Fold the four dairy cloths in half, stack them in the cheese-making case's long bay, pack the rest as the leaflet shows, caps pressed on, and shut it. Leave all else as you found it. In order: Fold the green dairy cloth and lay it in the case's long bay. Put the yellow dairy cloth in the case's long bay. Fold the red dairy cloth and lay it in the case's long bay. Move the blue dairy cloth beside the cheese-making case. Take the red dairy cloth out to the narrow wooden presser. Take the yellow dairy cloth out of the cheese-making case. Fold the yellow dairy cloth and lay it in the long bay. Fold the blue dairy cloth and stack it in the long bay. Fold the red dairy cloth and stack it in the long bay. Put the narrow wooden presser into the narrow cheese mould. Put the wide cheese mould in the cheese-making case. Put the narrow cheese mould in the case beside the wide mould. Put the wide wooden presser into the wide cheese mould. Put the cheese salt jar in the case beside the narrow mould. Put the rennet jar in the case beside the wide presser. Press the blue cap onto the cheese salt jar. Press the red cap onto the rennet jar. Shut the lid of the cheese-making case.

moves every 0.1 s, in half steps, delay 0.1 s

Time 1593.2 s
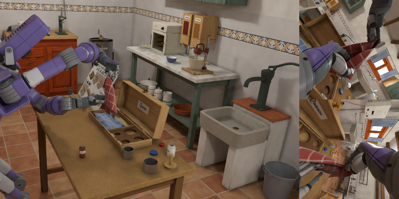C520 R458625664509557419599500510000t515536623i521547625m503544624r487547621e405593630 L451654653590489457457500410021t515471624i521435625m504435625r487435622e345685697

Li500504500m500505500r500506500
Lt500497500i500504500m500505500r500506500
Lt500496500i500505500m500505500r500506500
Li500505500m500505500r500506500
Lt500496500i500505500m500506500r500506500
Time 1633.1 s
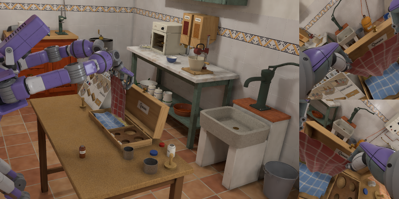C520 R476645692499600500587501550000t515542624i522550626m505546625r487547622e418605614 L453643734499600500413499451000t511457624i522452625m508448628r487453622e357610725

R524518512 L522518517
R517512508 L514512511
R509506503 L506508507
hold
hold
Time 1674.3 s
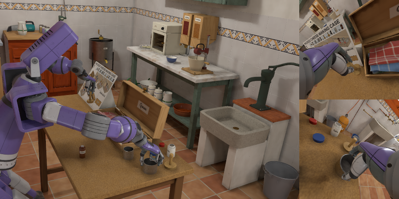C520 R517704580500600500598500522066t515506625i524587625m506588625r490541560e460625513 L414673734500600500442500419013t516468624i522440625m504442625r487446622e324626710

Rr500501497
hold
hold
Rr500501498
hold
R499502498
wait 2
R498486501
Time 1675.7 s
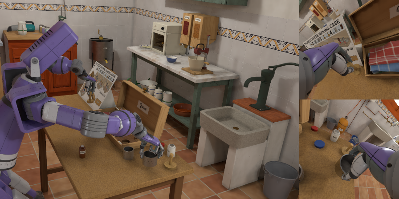C520 R516692582500600500597499523066t515506625i524587625m506587625r490542556e459622511 L414673734500600500442500419013t516468624i522440625m504442625r487446622e324626710

R475466576500484500500t502523498r500501500
R471470579498484501500
R472474581500484500500
R474478581500482500500
R473488583501480502500e519486557
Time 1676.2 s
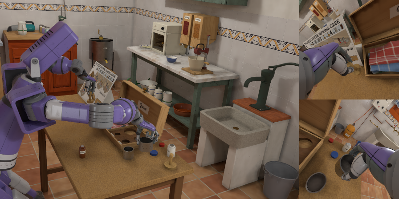C520 R509684602500600500593500537066t515506625i524587625m506587625r490543556e464618521 L414673734500600500442500419013t516468624i522440625m504442625r487446622e324626710

R472496581501480502500e517486558
R471500586502478499500
R471500586502476499500
R471502584500478500500
R472502581500478500500e508496569
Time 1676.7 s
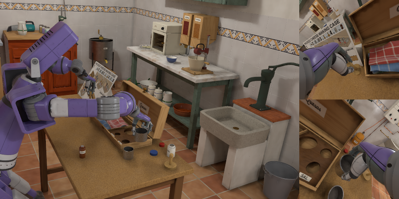C520 R502683625500600500584500555066t515506625i524587625m506587625r490543556e468616537 L414673734500600500442500419013t516468624i522440625m504442625r487446622e324626710

R471502586500478500500
R471500586502478499500
R470504582502478499500
R471502584502478499500
R473510583500478500500e494510571
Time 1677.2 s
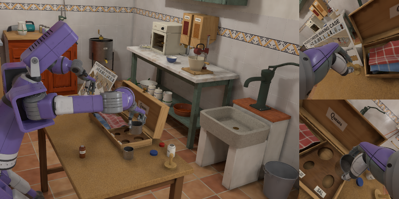C520 R495684647500600500571500571066t515506625i524587625m506587625r490543556e469617555 L414673734500600500442500419013t516468624i522440625m504442625r487446622e324626710

R473516583500480500500e489508576
R471522579502482499500
R475522576502484499500
R481534556500488500500
R487540535
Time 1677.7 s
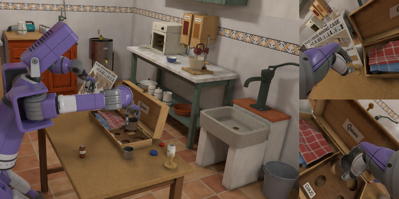C520 R488690668499600500558501582066t515506625i524587625m506587625r490543556e466621574 L414673734500600500442500419013t516468624i522440625m504442625r487446622e324626710

R496536514501498498500
R499528504
R500514500
hold
hold
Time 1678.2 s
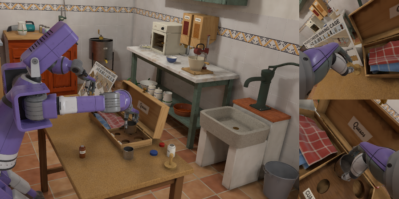C520 R487697671500600500556500583066t515506625i524587625m506587625r490543556e465627579 L414673734500600500442500419013t516468624i522440625m504442625r487446622e324626710

R502500499
R502502499
R502504499
R500506500
R500508500
R500510500
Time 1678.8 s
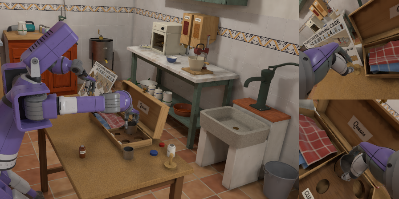C520 R487698671500600500556500583066t515506625i524587625m506587625r490543556e465627579 L414673734500600500442500419013t516468624i522440625m504442625r487446622e324626710

R500510500
R500510500
R500510500
R500510500
R500510500
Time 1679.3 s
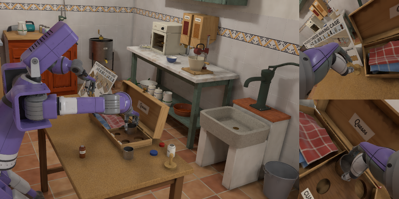C520 R487701671500600500556500583066t515506625i524587625m506587625r490543556e465629579 L414673734500600500442500419013t516468624i522440625m504442625r487446622e324626710

R500508500
hold
R500504500e499496504
hold
hold
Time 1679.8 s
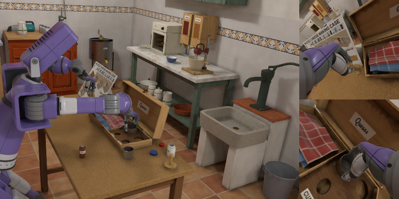C520 R487702671500600500556500583066t515506625i524587625m506587625r490543556e465629580 L414673734500600500442500419013t516468624i522440625m504442625r487446622e324626710

hold
R500502500t501512500i499493500m500495500
R500500500t499500500i500500501m500499500
Rt500499500i500501500m500501500
Rt500499500i500501500m500502500
Rt500499500i500502500m500502500
Rt500498500i500503500m500503500
Rt500497500i500503500
Rt500498500r500499501
R500498500r500499505
R500484500r500497507
R499468498r500498507
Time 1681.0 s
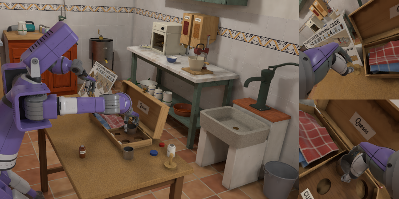C520 R487702671500600500556500583075t515501625i524592626m506592625r490542557e465629580 L414673734500600500442500419013t516468624i522440625m504442625r487446622e324626710

R501450496r500499505
R499444490m501500500r500500503
R499452467500508500500e510462464
R499472440501516502500r500500501e514464450
R499484425501520502500
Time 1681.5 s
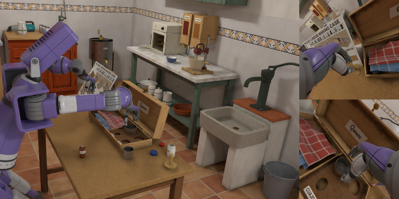C520 R487690668501600500558499581076t515501624i524592626m506592625r490540565e466622575 L414673734500600500442500419013t516468624i522440625m504442625r487446622e324626710

R499490419498520501500
R499490419498520501500
R498490417498520501500
R499490419498520501500
R500494416498520501500e500486429
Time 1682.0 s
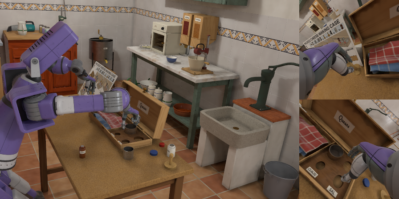C520 R486687647500600501572499569076t515501624i524592626m507592625r490540566e469617557 L414673734500600500442500419013t516468624i522440625m504442625r487446622e324626710

R501502418500520500500e497492434
R503506420500522500500e495498435
R505512417499522502500
R507510417499522502500
R505512419498522501500
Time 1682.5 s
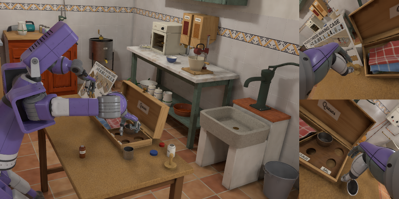C520 R487687625500600501584499554076t515501624i524592626m507592625r490540566e468616538 L414673734500600500442500419013t516468624i522440625m504442625r487446622e324626710

R504516422498522501500
R503530441498516501500e490512459
R503548460498510501500e495518483
R501556483500506500500e501524498
R501556496
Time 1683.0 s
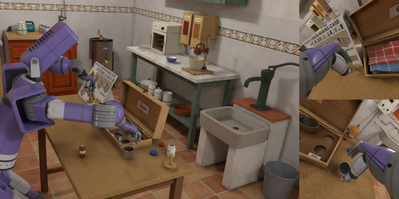C520 R488694607500600500592500540076t515501624i524592626m507592625r490540566e466620526 L414673734500600500442500419013t516468624i522440625m504442625r487446622e324626710

R500546500
R500528500
R500516500
hold
hold
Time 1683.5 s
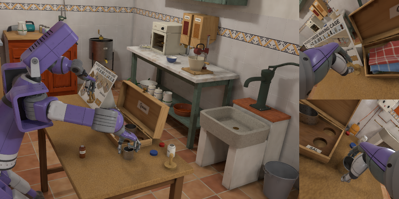C520 R488704607500600500592500539076t515501624i524592626m507592625r490540566e466625527 L414673734500600500442500419013t516468624i522440625m504442625r487446622e324626710

hold
Rt500504500i500496500m500495500
R500498500
Rt500504500i500496500m500495500
Rt500504500i500496500m500495500
Rt500504500i500496500m500495500
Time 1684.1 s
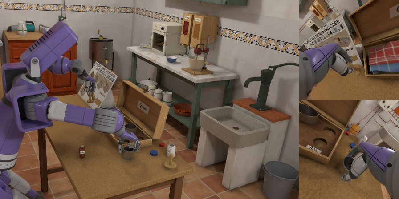C520 R488704607500600500592500539067t515505624i524588626m507587625r490540566e466625527 L414673734500600500442500419013t516468624i522440625m504442625r487446622e324626710

Rt500504500i500496500m500495500
Rt500504500i500495500m500495500
Rt500504500m500495500
Rt500504500i500495500m500495500
Rt500504500i500495500m500495500
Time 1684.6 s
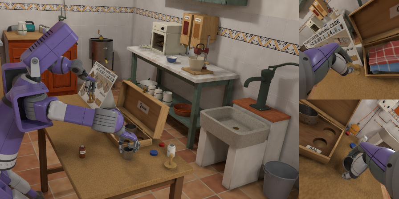C520 R488704607500600500592500539054t515511624i524581626m507579626r490540566e466625527 L414673734500600500442500419013t516468624i522440625m504442625r487446622e324626710

Rt500499500i500495500m500499500
Rt500499500i500494500
Rt500504500i499498500m500497499
Rt501514499i499496499m500494498r500500498
Rt502522497i499493498m500491497r500500497
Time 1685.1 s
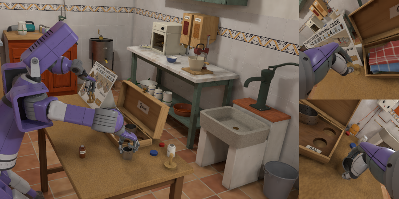C520 R488704607500600500592500539051t515510625i524576626m506577625r490540566e466625527 L414673734500600500442500419013t516468624i522440625m504442625r487446622e324626710

Rt502522497i499491499m500490498
Rt501522496i499489498m499489497r500500497
Rm499489498r500500497
hold
Rr500500497
hold
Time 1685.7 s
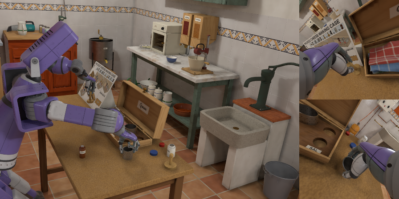C520 R488704607500600500592500539048t515513624i524576625m506576625r490541561e466625527 L414673734500600500442500419013t516468624i522440625m504442625r487446622e324626710

hold
Rr500501498
hold
hold
Rr500501499
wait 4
R500486500
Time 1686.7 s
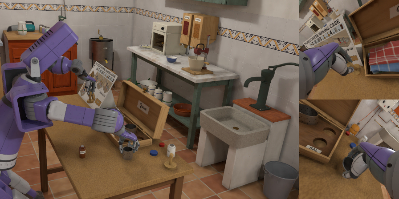C520 R488704607500600500592500539048t515513624i524576625m506576625r490542557e466625527 L414673734500600500442500419013t516468624i522440625m504442625r487446622e324626710

R502470499
R502450501
R502442506500498500500e496468495
R507444523500492500500e500466508
R510458541498486501500e506474527
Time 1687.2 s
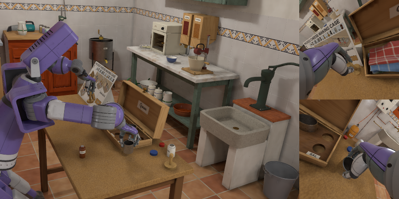C520 R488693608500600500592500540048t515513624i524576625m506576625r490542557e466621526 L414673734500600500442500419013t516468624i522440625m504442625r487446622e324626710

R513468559500480500500e509482539
R514476569500476500500e511486551
R517482572500476500500e511488551
R519486570500478500500e508492556
R519496570502480499500e508502556
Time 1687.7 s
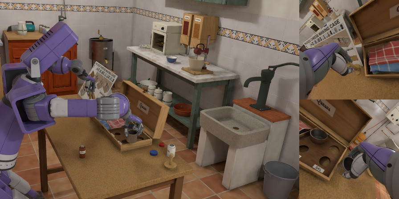C520 R492687624500600499583501556048t515513624i524576625m506576625r490542557e468616536 L414673734500600500442500419013t516468624i522440625m504442625r487446622e324626710

R521502571502480499500e506504557
R522512568500482500500e506512561
R525506570502484499500t500521497m501489497r500501499e502508564
R522512568502482499500
R520516561501484498500
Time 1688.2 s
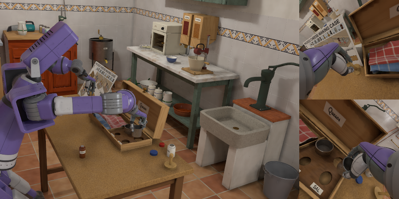C520 R498688643499600500572501570048t514513624i524576625m506576625r490543556e469617553 L414673734500600500442500419013t516468624i522440625m504442625r487446622e324626710

R512530540499490498500
R506538519
R504536505
R502526499502500499500
R499514498
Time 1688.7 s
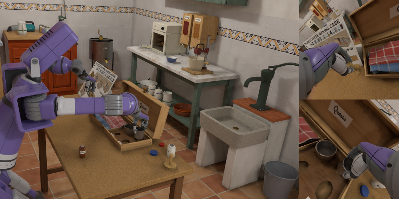C520 R501695650500600500567500574048t514513624i524576625m507576625r490543556e469623562 L414673734500600500442500419013t516468624i522440625m504442625r487446622e324626710

hold
hold
R501502502t502522497m499489497
R501504504
R499504504
R500506500
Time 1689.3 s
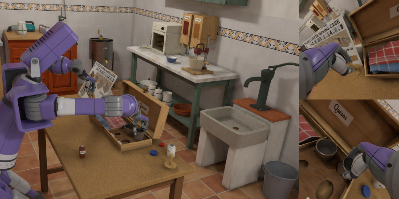C520 R501697650500600500567500574048t514513624i524576625m506576625r490543556e469624563 L414673734500600500442500419013t516468624i522440625m504442625r487446622e324626710

R500508500
R500510500
R500510500
R499510498
R499512498e499500504
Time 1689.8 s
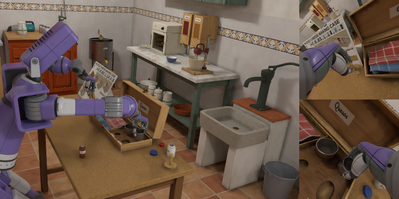C520 R501699651500600500567500574048t514513624i524576625m506576625r490543556e469626563 L414673734500600500442500419013t516468624i522440625m504442625r487446622e324626710

R500512500
R501508502
R500506500t503522496
R500502500
hold
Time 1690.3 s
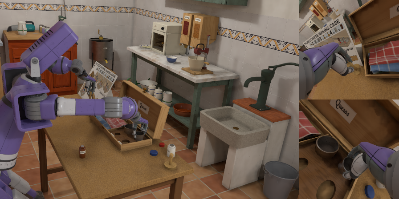C520 R501702651500600500567500574048t514513624i524576625m506576625r490543556e469626564 L414673734500600500442500419013t516468624i522440625m504442625r487446622e324626710

R500502500
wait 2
Rt501511499i499495499m500495499
Rt499500500i500499500m500499500
R500500500t500499500i500501500m500501500
Rt500499500i500502500m500502500
Rt500499500i500502500m500502500
Rt500498500i500503500m500503500
Rt500495500i500506500m500506500r500498504
Rt500497500r500497506
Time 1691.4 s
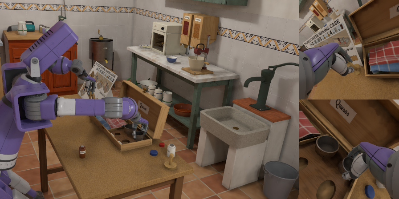C520 R501702651500600500567500574054t515510624i524579625m506579625r490543556e469626564 L414673734500600500442500419013t516468624i522440625m504442625r487446622e324626710

Rt501500500m500504500r500498508
Rt500502500
Rr500500504
hold
Rr500500502
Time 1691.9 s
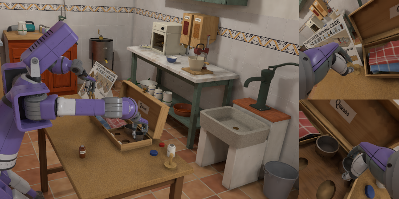C520 R501702651500600500567500574060t515509624i524584625m506584625r490541565e469626564 L414673734500600500442500419013t516468624i522440625m504442625r487446622e324626710

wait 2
R500484500 L503500495
R499466498 L505500490
R499446496 L510500485
R498440488 L518498478
R503444468500506500500e502462464 L535498464500506500500
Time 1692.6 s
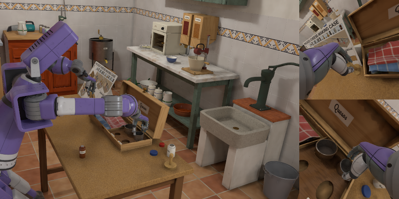C520 R501696650500600500567500574060t515509624i524584625m506584625r490541566e469623562 L415673733500600500442500419013t516468624i522440625m504442625r487446622e325626711

R508458443500514500500e501464448 L550498452500512500500
R510468428500516500500 L561496444500516500500
R513470425499516502500 L562494442500516500500
R517478430499516502500 L562496442500516500500
R522482435500516500500 L562498442499516498500
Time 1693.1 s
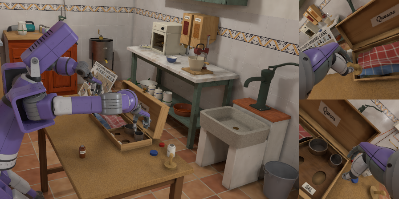C520 R503684636500600500575500567060t515509624i524584625m506584625r490541566e469616548 L428673720500600500434500425013t516468624i522440625m504442625r487446622e336626712

R531490443500514500500 L562500442499516498500e563494500
R539494449498514501500e496494472 L561498440500516500500
R543498454498514501500e496494480 L562496442500514500500
R543498456500514500500e496498480 L562498442499514498500
R543500454500516500500 L560502441499516498500
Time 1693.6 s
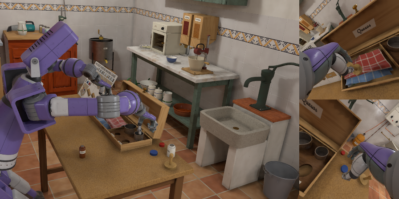C520 R511681621500600500583500556060t515509624i524584625m506584625r490541566e468614537 L444672704500600501424500435013t516468624i522440625m504442625r487446622e353624712

R543496454500516500500 L560498441500516500500
R543498454500514500500 L561498440500516500500
R541500456500514500500 L561500440500514500500
R543498454500514500500 L560500441500514500500
R543498454500514500500e497498488 L561500440499516498500e561496474
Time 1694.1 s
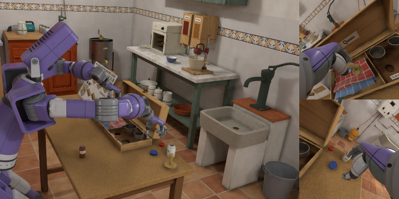C520 R522681609500600500590500544060t515509624i524584625m506584625r490541566e467616532 L461672689500600500416500446013t516468624i522440625m504442625r487446622e371625708

R543500454499514498500 L561500440499516498500
R541498456499514498500 L561498440500516500500
R536502466500512500500 L560502442500514500500
R532506476500510500500 L562502442499512498500
R532510480498508501500 L564504441499512498500e558500456
